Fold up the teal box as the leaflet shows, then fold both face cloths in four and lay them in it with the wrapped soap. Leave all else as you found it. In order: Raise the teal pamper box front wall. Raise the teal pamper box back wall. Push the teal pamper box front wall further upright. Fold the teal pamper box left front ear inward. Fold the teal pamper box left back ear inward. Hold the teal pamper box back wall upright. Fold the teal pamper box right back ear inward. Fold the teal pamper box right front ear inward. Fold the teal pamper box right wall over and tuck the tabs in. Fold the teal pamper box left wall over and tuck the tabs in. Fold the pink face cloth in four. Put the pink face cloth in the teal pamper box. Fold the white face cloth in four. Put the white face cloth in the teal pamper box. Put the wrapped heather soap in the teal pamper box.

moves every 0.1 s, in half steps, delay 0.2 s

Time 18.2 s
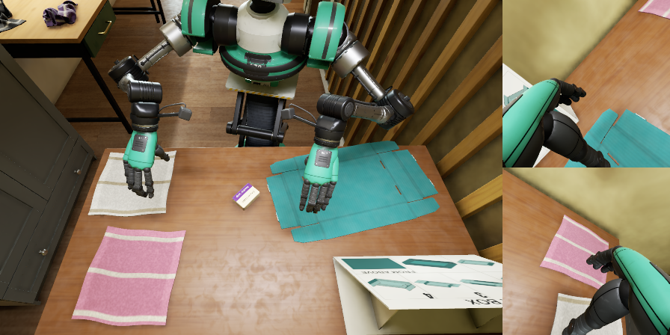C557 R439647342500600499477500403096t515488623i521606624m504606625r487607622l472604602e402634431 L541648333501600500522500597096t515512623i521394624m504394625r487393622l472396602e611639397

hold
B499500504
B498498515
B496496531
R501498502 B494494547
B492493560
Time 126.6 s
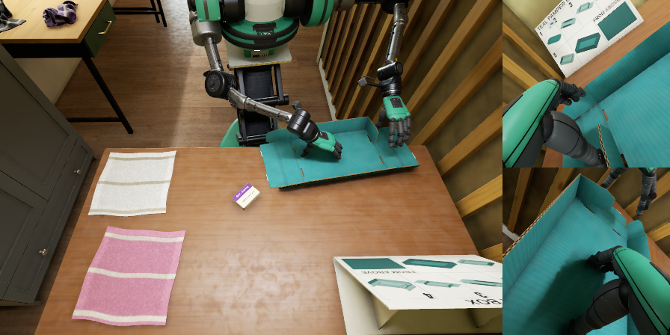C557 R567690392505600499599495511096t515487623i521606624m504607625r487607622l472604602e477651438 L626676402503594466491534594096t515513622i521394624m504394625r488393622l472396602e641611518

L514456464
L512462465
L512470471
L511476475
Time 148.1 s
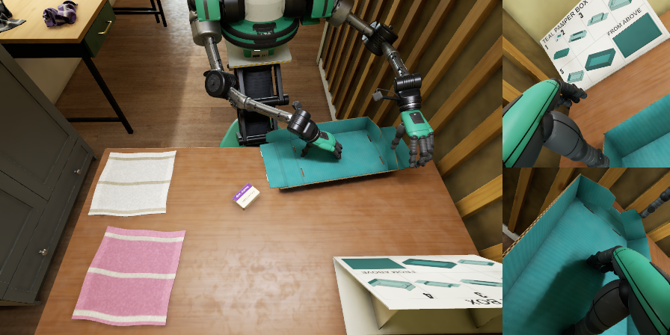C557 R567690392505600499599495511096t515486622i521606624m504606625r487607622l472604602e477651438 L626665373505593463488537592092t515506625i521400626m504397625r488397622l472397603e632641496

L448524481496494499500t500499499m500505500r500505500l500503501
L448536487t500502499m500504500r500505500l500504502
L453544492t500499499i500502499m500504499r500505500l500505502
L460548494t500496500m500505500r500505500l500504501
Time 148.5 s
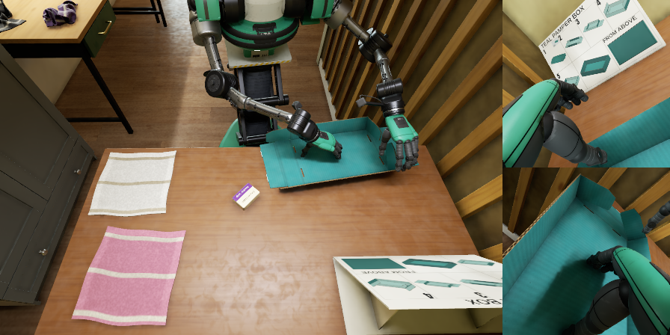C557 R567690392505600499599495511096t515486622i521606624m504606625r487607622l472604602e477651438 L616667370507591460484540590082t515500625i521404626m504402626r488402622l472402606e628647492

L467546496i500504500m500505500r500504500
Rm500499501 L479544498t500497500i500505500m500505500
L490544501t500488500i500506501m500503500
L499540503t500499500i500501500
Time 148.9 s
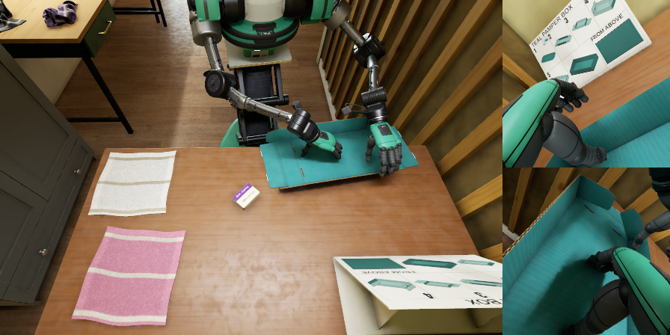C557 R567690392505600499599495511096t515486622i521606624m504606625r487607622l472604602e477651438 L607676369508591460484541590074t515497625i521407625m504408625r488410622l473409608e624652491

L501536502t500493500i500504500m500503500
L502522499t500505499i500499499m499500500l500502501
Lt500504500
Li500498500m500499500
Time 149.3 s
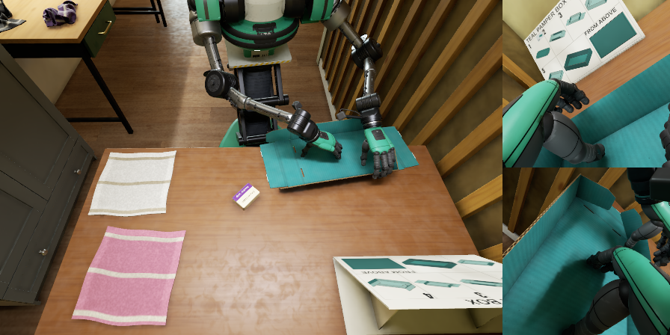C557 R567690392505600499599496511096t515486622i521606624m504606625r487607622l472604602e477651438 L606683371508591460484541590064t515491625i521412626m504412625r488410622l473409608e622655493

hold
Ll500499500
hold
Ll500498500
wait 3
L503506495500504500500
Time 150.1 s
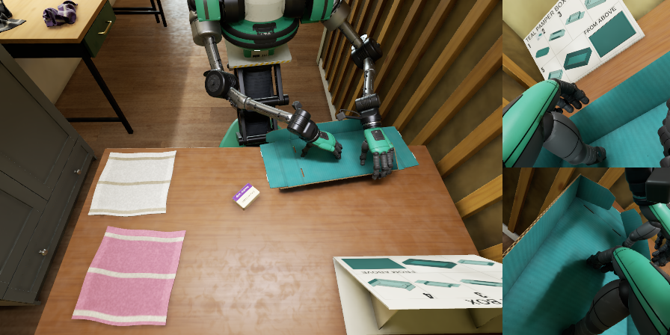C557 R567690392505600499599496511096t515486622i521606624m504606625r487607622l472604602e477651438 L606683371508591460484541590070t515496625i521411626m504411625r488410622l473410609e622655493

L503508497500508500500
L504510499501510502500
L504512501501512502500
L506512500501516502500
L507512502500516500500
